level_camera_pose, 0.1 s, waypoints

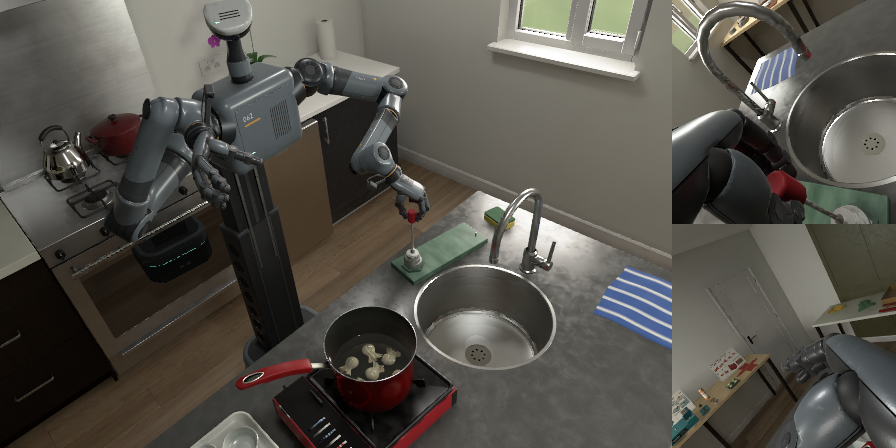R -244 516 823, 83 37 -40, -42 -5 -91, 96, tips 17 -13 122, 29 106 123, 6 107 125, -18 107 121. L 128 958 1212, 0 100 1, -96 0 26, 18, tips 17 -28 123, 25 -64 124, 6 -63 124, -13 -40 61. Base. Camera 2100, -7 62 78, 99 11 0
R439629456583537460458495409096t500500500i500500500m500500500r500500500 L532740553500600501404500526018t500500500i500500500m500500500r500500500 B500500500

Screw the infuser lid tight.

L532740553500600501436499577005t502475491i499513496m500513495r500499497
